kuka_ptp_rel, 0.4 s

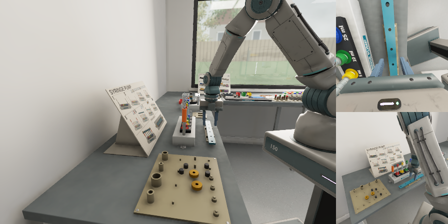R joints 13 35 -45 122 39 39 24, 328 -318 62, 0 1 -100, -94 33 1, 46. Torso joints 491. Camera 679 421 338, -17 -95 -26, -98 18 -1

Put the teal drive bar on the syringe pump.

PTP_REL {A1 0.68, A2 0.58, A3 0.68, A4 0.02, A5 0.73, A6 -0.56, A7 -0.70}
